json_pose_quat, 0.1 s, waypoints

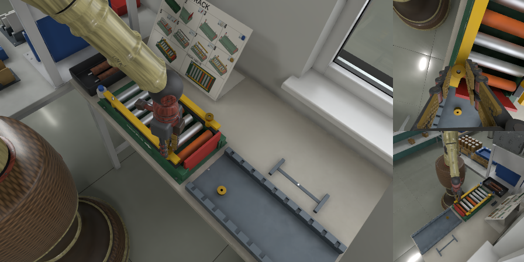R 397 -327 915, -1 1 -100, 99 17 -1, 28. Camera 58 -618 1694, 48 27 -84, 57 -82 6
{"arm": {"position": [0.397, -0.327, 0.915], "rotation": [0.005, -0.645, -0.764, 0.000], "gripper": 0.028}}

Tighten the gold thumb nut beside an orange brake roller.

{"arm": {"position": [0.396, -0.328, 0.914], "rotation": [0.006, -0.805, -0.594, -0.001], "gripper": 0.010}}
